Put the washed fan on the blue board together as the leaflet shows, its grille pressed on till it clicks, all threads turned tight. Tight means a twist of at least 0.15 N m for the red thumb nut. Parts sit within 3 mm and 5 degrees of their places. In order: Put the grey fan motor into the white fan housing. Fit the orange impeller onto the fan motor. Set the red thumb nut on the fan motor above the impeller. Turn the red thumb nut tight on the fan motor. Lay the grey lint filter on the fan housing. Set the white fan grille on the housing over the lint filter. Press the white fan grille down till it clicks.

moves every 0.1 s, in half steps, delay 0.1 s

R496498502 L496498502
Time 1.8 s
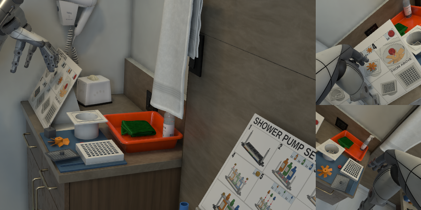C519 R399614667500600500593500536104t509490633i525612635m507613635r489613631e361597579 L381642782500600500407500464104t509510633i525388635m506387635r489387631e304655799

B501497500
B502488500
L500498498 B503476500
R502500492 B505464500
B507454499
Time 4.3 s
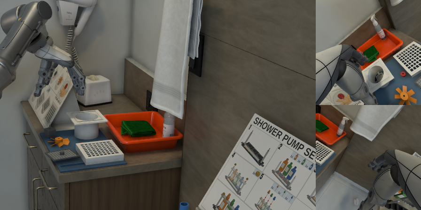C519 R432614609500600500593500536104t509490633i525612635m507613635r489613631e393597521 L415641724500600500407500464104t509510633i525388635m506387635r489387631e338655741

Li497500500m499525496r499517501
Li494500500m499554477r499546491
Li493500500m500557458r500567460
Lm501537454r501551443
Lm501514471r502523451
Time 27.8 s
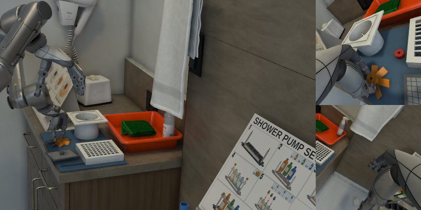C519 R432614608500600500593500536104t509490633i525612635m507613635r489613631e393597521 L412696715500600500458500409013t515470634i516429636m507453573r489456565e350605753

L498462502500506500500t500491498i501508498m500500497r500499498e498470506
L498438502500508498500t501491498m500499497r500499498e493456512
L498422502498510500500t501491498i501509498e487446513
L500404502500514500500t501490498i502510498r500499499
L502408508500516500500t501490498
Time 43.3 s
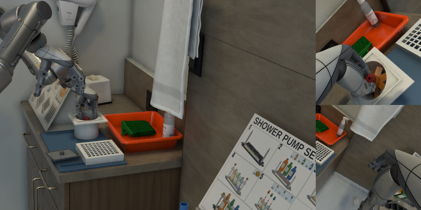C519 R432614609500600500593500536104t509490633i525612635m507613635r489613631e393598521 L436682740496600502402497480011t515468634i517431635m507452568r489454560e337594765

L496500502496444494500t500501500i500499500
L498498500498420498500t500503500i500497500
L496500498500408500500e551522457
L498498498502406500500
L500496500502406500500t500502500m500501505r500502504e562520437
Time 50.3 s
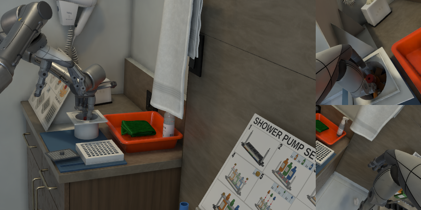C519 R432614608500600500593500536104t509490633i525612635m507613635r489613631e393597521 L436682740500600500540500408012t515469634i516429635m507453580r489456571e362608733

L494500500500610500500t502475491i504525491
L494500500498612500500t502479492i503521492m500500496r500500497e441472583
L496500500498612500500t501485495i502515495m500500497r500500497
L496498502498612500500t501488497i502512496m500500497r500500497e436478575
L496498502498614498500t501490498i502511497m500500497r500500497
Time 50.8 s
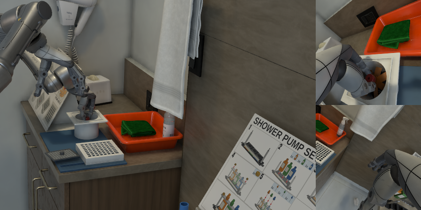C519 R432614608499600501593500536104t509490633i525612635m507613635r489613631e393597521 L436682740499600501436500423008t516467634i516432635m507453575r489456566e344599759

Re504502504 L496498502496608498500t500492498i501508498e441484551
L496498502496588498500t500497499i500503499m500500501r500500501
L496498502498560498500t500500499i499500500
L498498502498512498500
L498498500498466500500t500501500i500499500
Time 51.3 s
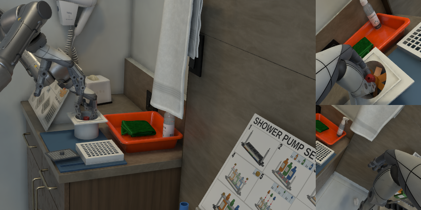C519 R432614609500600500593500536104t509490633i525612635m507613635r489613631e393597521 L436682740500600500403500476011t516468634i516430635m507453575r489456566e335596767

L498500500500428500500e536516474
L500498500500402500500t499503500i500497499
L500496500500390500500e570518438
L500498498502388500500i500498500
L500496498502388500500m500500502r500500502e579526414
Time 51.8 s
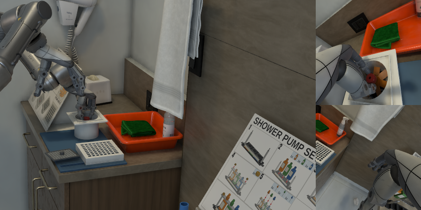C519 R432614609500600500593500536104t509490633i525612635m507613635r489613631e393597520 L436682740501600499446499416015t515471634i516427635m507453575r489456566e344599760

L498498498502388502500t500501501i500499501r500500504
L498496500502388502500m499500502
L496498498502394502500m499500502r500500503e562538395
L494498498502432502500m499500502
L496496498m500500502
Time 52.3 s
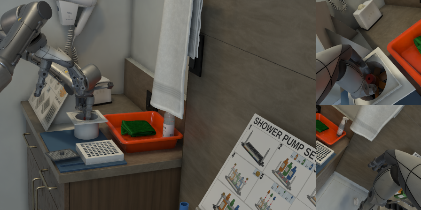C519 R432614608500600500593500536104t509490633i525612635m507613635r489613631e393597520 L436683740501600499539499408017t515472634i516426636m507453578r489456570e360607738

L496496502500496500500m500500502
L496498502m500500502
L496498502500496500500t501497500i500503500
L498498500500478500500t500498500
L498498500500466500500t501491498i501509498m500500499
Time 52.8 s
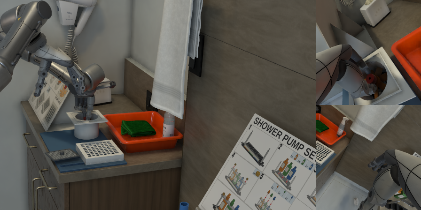C519 R431614609500600500593500536104t509490633i525612635m507613635r489613631e393597521 L436682740500600500546500411015t515471635i516427636m507453580r489456571e362608734

L496500498500494500500t500498500i499502500m500499500
L496498500502534500500t500496499i500504499
L496496504500572500500t501487497i502514496m500500498r500500498e468474562
L496498504500598500500t502477492i504524491m500500496r500500497
L494498502500610500500t502477492i504523491r500500497e447466585
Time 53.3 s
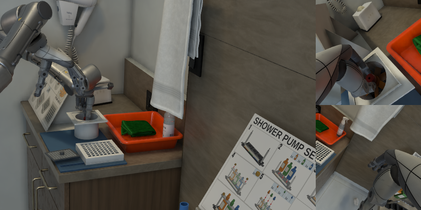C519 R432614609500600500593500536104t509490633i525612635m507613635r489613631e393597521 L436682740500600500522500402009t516467634i517431635m507453579r489456570e360607738

L496498500498612498500t502479493i503521493m500500497r500500497
L496498500498612500500t501481494i503519494m500500497r500500497e437476579
L496498502498612500500t501482494i502518494m500500497r500500497
L496498502498612500500t501485495i503516495m500500497r500500497e434484564
L496498502496610498500t501490497i502511497
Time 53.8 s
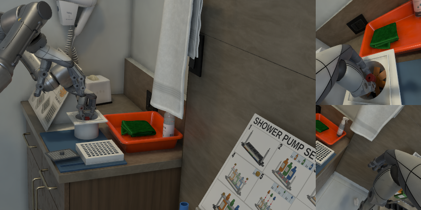C519 R432614609500600501593500536104t509490633i525612635m507613635r489613631e393597520 L436682740499600501421500438008t516466634i516432635m507453573r489456565e341598762

Re504502504 L496498502496590498500t500497499i501504499m500500501r500500501e458486534
L496498502498560498500t500501500i499500500
L498498502498512498500i499500500
L498498500498466500500t500501500i500499500
L498500500498426500500e536516472
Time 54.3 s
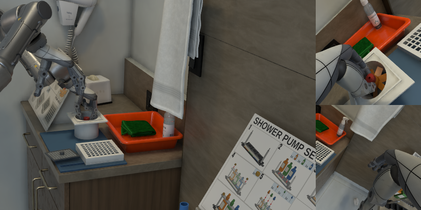C519 R432614609500600500593500536104t509490633i525612635m507613635r489613631e393597520 L436682740500600500406500467011t516468634i516429636m507453574r489456566e336597767

L498498500500402500500t499503500i500498500
L500496500502390500500i500497500
L500498498502386500500i500498500e574522424
L498498498502386500500t500502500m500500502r500500503
L498496500502388502500r500500504
